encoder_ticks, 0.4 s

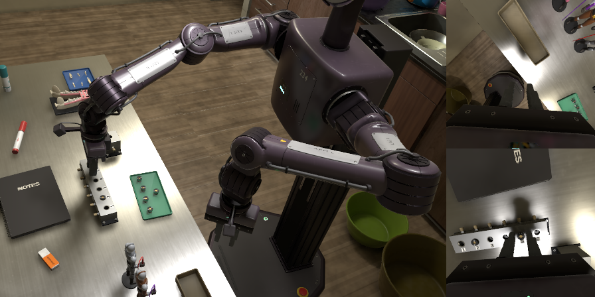R joints 92 -6 -123 27 -69 28 127, 672 -74 48, 9 2 -100, 5 -100 -2, 23. L joints 138 61 -138 120 -76 16 -163, 413 303 143, 0 0 -100, 82 -57 0, 25. Torso joints 698. Camera 746 836 1002, -34 -65 -68, -93 33 15
3092,1978,644,2355,1261,2371,3492,23,3617,2738,483,3408,1184,2233,189,25,698

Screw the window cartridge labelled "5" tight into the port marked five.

3139,1992,535,2454,1357,2446,3025,23,3616,2738,483,3408,1185,2233,189,25,698
